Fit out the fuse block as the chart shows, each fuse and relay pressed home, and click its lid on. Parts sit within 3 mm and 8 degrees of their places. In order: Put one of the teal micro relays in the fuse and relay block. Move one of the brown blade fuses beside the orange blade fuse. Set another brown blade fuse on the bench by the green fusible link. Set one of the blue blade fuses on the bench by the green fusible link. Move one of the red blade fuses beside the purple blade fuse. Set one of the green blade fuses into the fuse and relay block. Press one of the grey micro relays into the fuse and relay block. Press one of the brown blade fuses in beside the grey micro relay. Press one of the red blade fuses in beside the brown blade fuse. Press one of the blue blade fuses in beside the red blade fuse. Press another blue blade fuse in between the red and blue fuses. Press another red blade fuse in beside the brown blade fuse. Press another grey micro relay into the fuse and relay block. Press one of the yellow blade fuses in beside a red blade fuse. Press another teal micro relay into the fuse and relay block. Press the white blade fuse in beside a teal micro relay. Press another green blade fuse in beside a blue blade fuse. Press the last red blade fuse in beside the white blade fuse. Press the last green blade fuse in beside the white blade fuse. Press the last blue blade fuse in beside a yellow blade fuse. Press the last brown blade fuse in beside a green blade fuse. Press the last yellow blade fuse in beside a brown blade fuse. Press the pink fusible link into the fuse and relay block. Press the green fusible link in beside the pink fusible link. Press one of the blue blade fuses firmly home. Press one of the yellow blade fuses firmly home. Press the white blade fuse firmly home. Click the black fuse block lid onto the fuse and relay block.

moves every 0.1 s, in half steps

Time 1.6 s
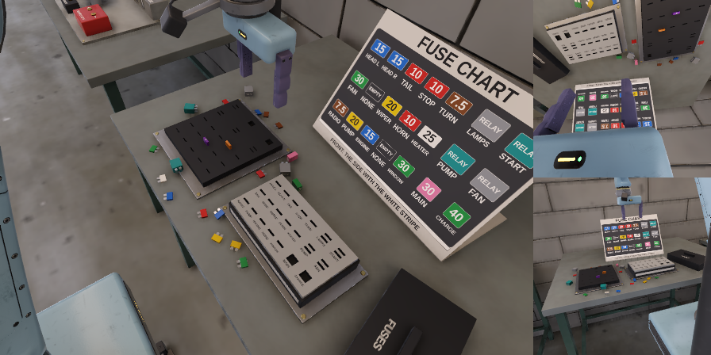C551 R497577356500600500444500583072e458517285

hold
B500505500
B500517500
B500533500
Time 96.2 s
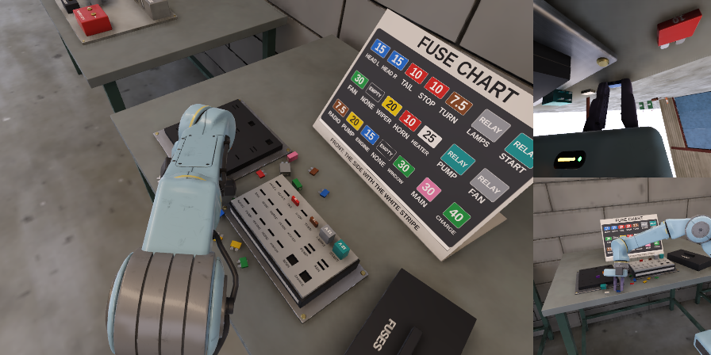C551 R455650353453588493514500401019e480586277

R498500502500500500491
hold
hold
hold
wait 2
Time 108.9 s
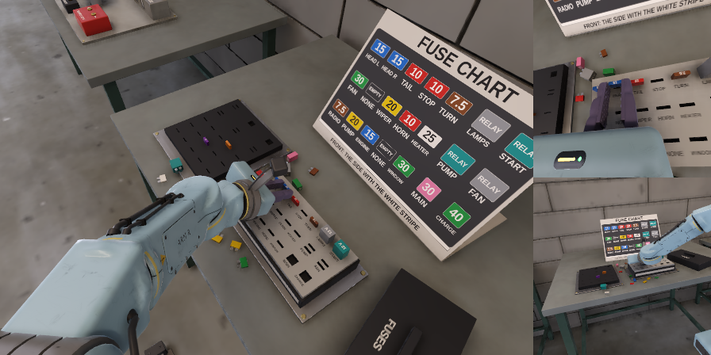C551 R515636347574546549555501416018e465569254

R502514502
R502518502
R504522503
R504522503
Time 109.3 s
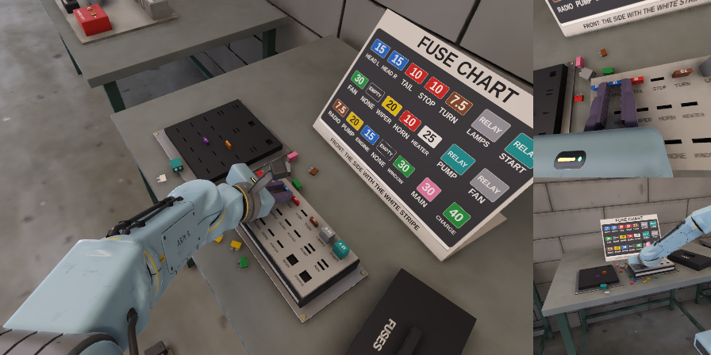C551 R515637347574544550555502416018e464569255

hold
hold
hold
hold
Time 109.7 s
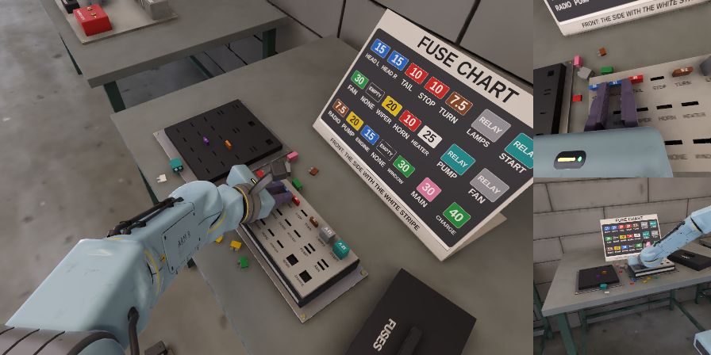C551 R515637347574545550555502416018e464570255

R498508500498500502500
R494502497500500500510
R491502495
R491500495
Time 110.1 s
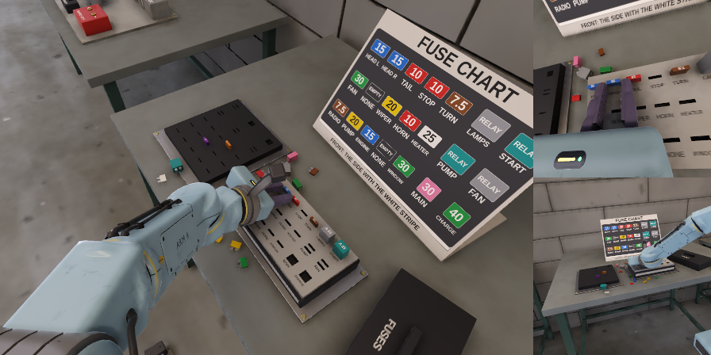C551 R515637346575544549554502416024e464569254

R490500499
R488500501
R496500499500500502490
hold
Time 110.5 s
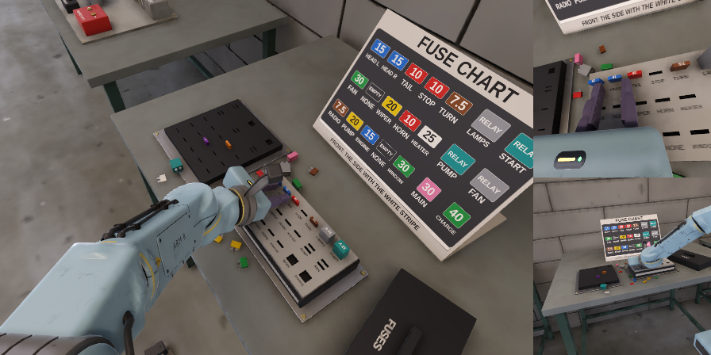C551 R514637346574545549554502416022e464569254

hold
hold
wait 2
R498494498
R496484499500500500505
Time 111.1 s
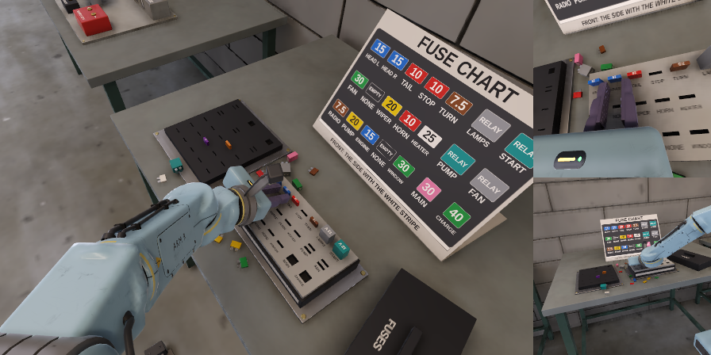C551 R514637346574545549554502416018e464569253

R494472497
R494466497
R492470497497500504500
R486480498493502511500
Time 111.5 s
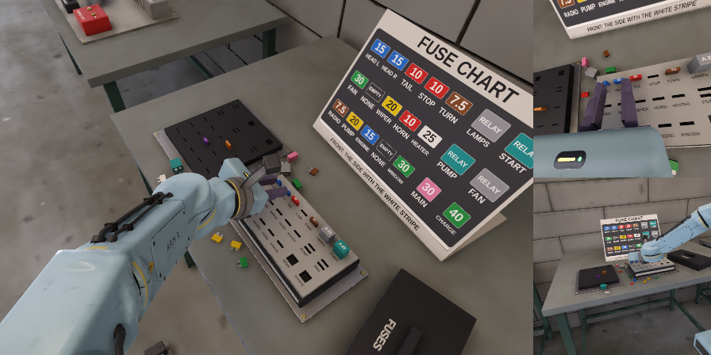C551 R512631345574545549554502416023e465567249

R473486497489506522500
R459490497484510534500
R449494496481512543500
R441498495478512547500
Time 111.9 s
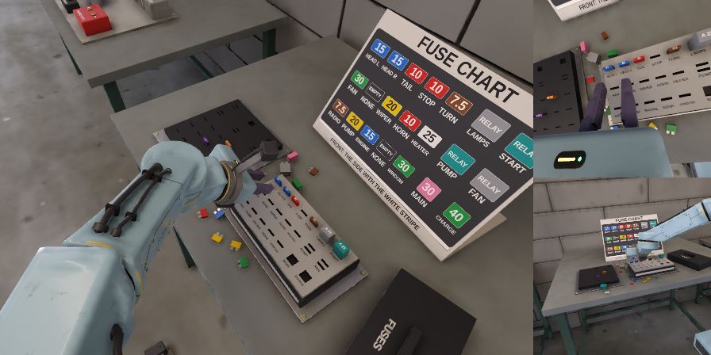C551 R505628344566564540549504413023e466566248

R427504495473514556500
R413510495470516564500
R406522493468516568500
R408532493468516568500
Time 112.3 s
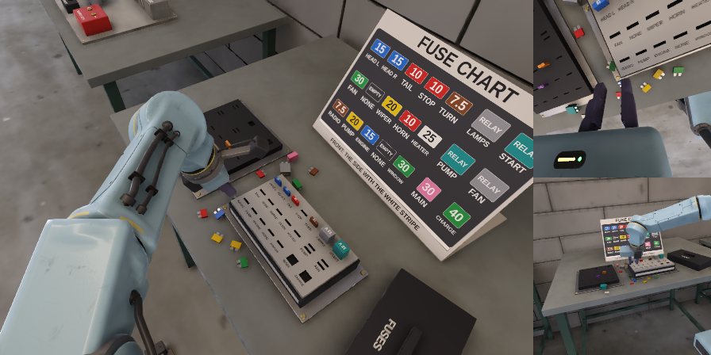C551 R486630343529595515536504407023e470569254

R427546495474514554500
R447556496480510537500
R473546497490506519500
R492530499497504506500
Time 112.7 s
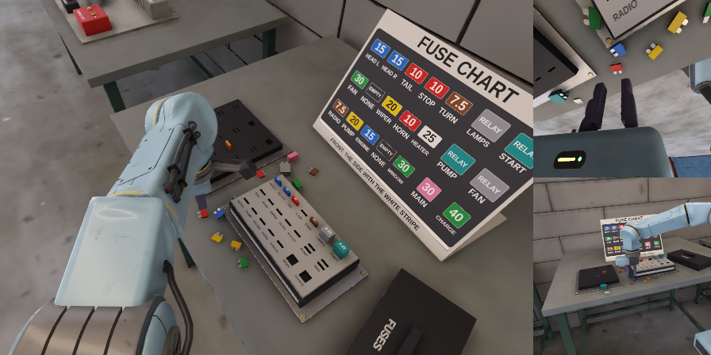C551 R474639342501600501528500404023e473573262

R500514500
hold
hold
hold
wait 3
